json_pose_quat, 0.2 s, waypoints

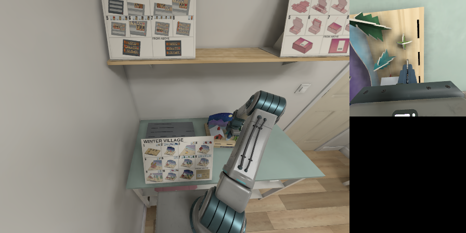R 541 -302 76, 0 0 -100, -100 8 -1, 2. Base. Head -3 43. Camera 6 146 810, 73 -4 -68, -5 -100 0
{"arm": {"position": [0.541, -0.302, 0.076], "rotation": [0.001, -0.677, 0.736, -0.002], "gripper": 0.002}, "base": [0.000, 0.000, 0.000], "head": [-0.049, 0.751]}

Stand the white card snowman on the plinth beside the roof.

{"arm": {"position": [0.541, -0.302, 0.064], "gripper": 0.000}}
